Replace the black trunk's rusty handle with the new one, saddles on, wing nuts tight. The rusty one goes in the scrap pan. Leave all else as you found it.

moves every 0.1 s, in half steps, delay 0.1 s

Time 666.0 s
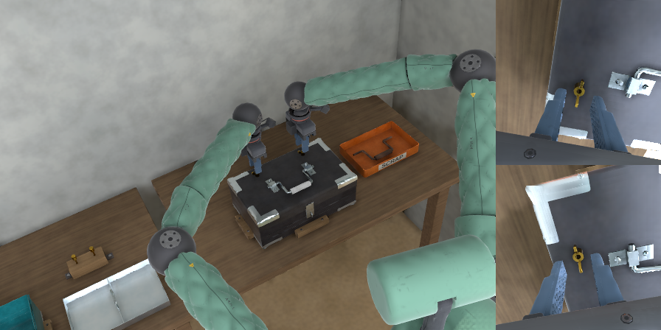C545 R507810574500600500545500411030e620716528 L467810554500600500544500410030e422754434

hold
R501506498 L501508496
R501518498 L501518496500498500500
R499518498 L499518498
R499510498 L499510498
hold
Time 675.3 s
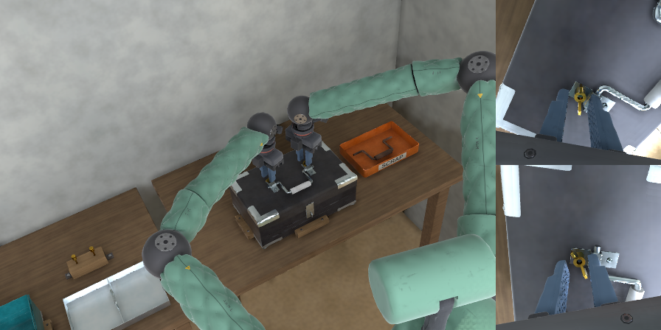C545 R508813560500600500573500431024e625718529 L478813545500600500569500428024e419754432

L499498498
hold
hold
hold
hold
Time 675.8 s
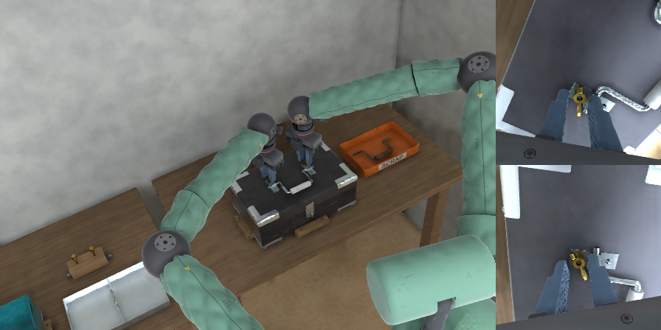C545 R508814560500600500573500431024e626718529 L478814545500600500569500428024e419754432

R499496496500500500476 L499496496500500500476
R499496496
hold
hold
hold
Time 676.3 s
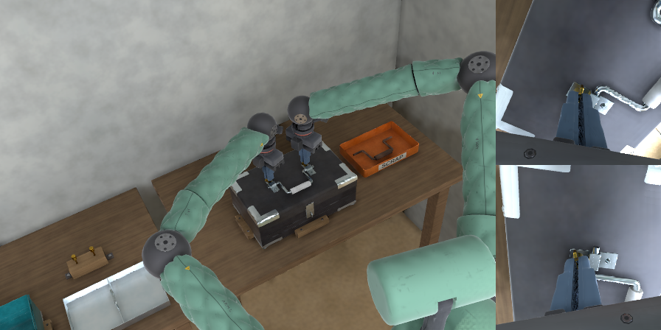C545 R508814560500600500572500431003e625718529 L478814545500600500569500428003e419754432

hold
R499496498500506500500e486512508 L499496498502506499500
R499496498500544500500e483502505 L499496498502544501500
R499496498502584499500 L499496498502584501500
R501496496502598499500 L499496498500598500500
R501496496500594500500 L499496498500596500500
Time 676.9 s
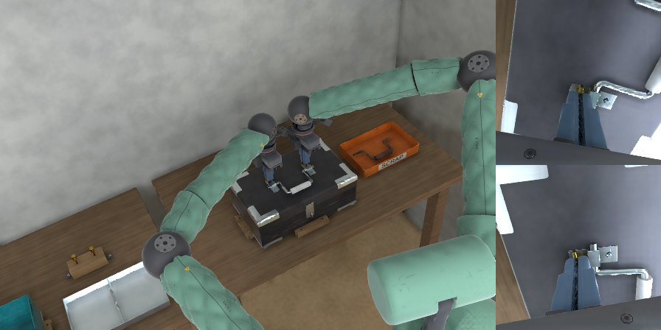C545 R508814560500600500539500408003e624715527 L478814545500600500535500406003e419756432

R501496496499580498500 L499496498500582500500
R501496498499560498500 L499496498502560499500
R501496496500536500500 L499496498502534499500
L499496498500514500500
hold
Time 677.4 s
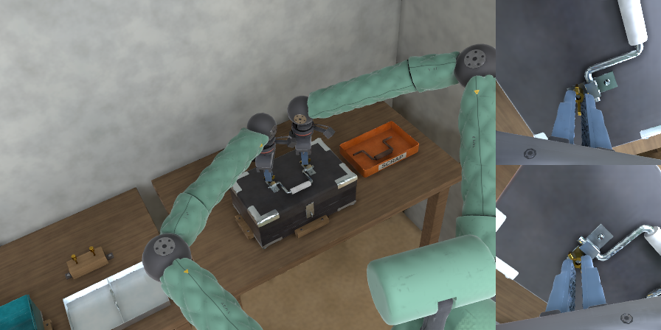C545 R508814560500600500487500401009e622710525 L478814545500600500483500401009e419758432

hold
R501496496499504498531 L499496498502504501531
hold
hold
hold
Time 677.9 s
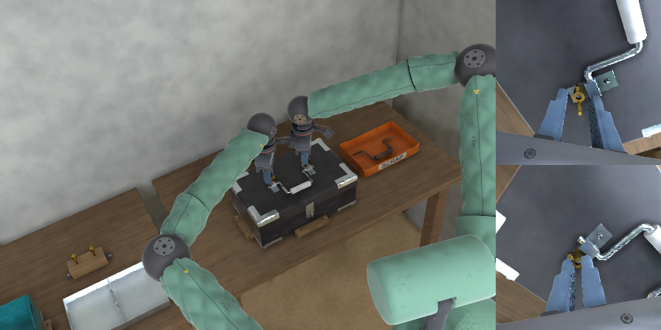C545 R508814560500600500487500401021e621710525 L478814545500600500481500402040e419758432

R499496498500502500500
R499496498
R499492498 L499494496
R501466496 L501468496
R503438495500500500530 L500438494500500500530
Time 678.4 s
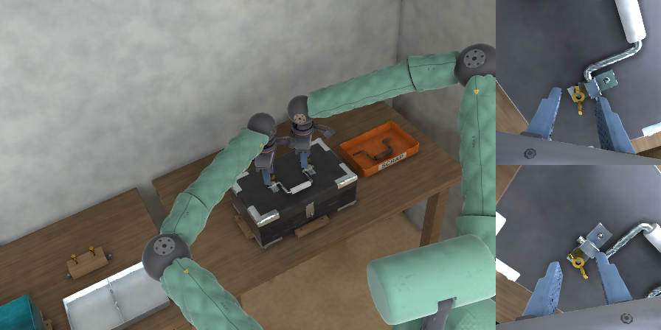C545 R508811560500600500485500401040e622709524 L478811545500600500481500402040e419756432

R512414490 L498414484
R523404487 L496406472
R538412481 L491412455
R553430474 L485430442
R554456472 L484456438
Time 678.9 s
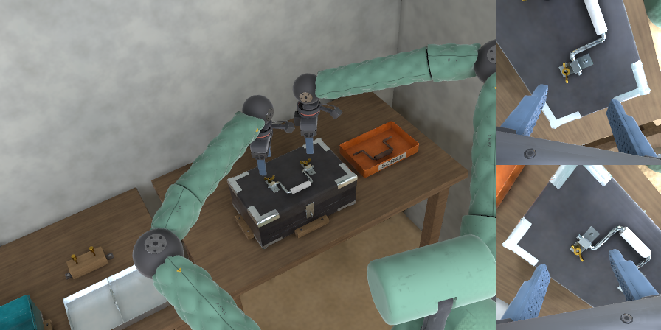C545 R517789556500600500485500401070e634703517 L476789536499600501480501402070e415745425

R551476475 L487474441
R540490480 L489490455
R528494488 L493496469
R512496492 L497498482
hold
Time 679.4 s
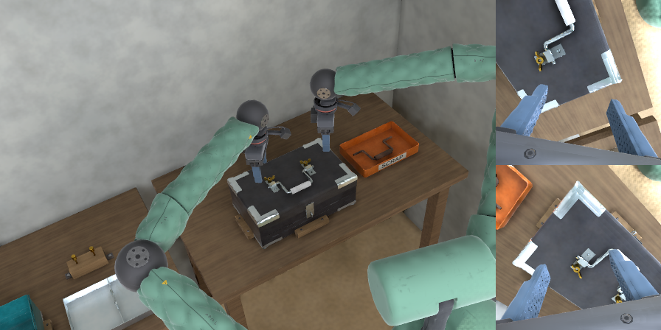C545 R526786552500600500485500401070e645705514 L473786526500600501481500402070e408743417

hold
hold
R501496496
hold
hold
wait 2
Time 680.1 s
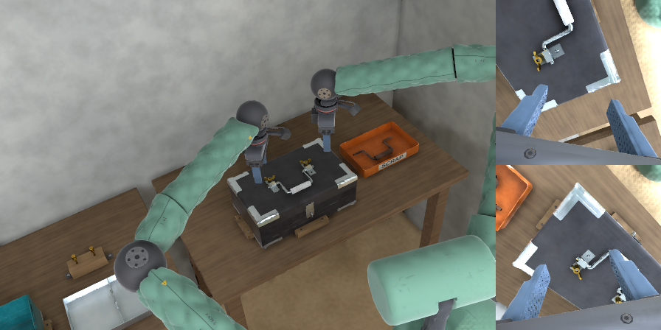C545 R526786552500600500485500401070e645705514 L473786526500600500481500402070e408743417

hold
hold
hold
hold
hold
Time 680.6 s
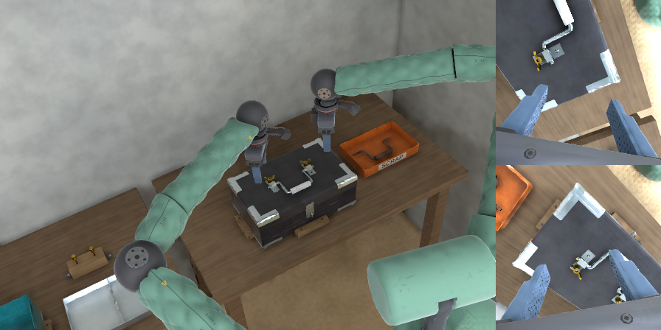C545 R526786552500600500485500401070e645705514 L473786526500600500481500402070e408743417

done
